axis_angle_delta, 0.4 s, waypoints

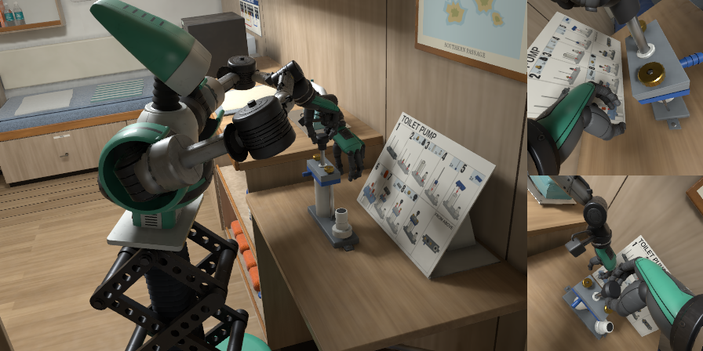R 425 137 1060, 2 1 -100, 77 64 2, 31, tips 14 23 124, 25 69 125, 5 69 125, -10 43 56, -22 42 50. L 493 221 905, 0 0 -100, -63 78 0, 34, tips 16 -22 124, 24 -71 126, 6 -72 126, -10 -40 66, -22 -39 59. Base. Camera 434 -1132 1550, -13 90 -42, 99 9 -10

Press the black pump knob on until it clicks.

right position: 0.0 0.0 -0.8; gripper: 1.6; thumb: 0.5 3.7 -1.4; index: -0.4 -2.1 -0.7; middle: 0.0 -1.9 -0.7; ring: 0.0 0.0 0.0; little: 0.1 -0.1 0.1
left position: 0.0 0.0 0.0; gripper: 3.4; thumb: 0.0 0.0 0.0; middle: 0.0 0.0 0.0; ring: 0.0 0.0 -0.1; little: 0.0 0.0 0.0
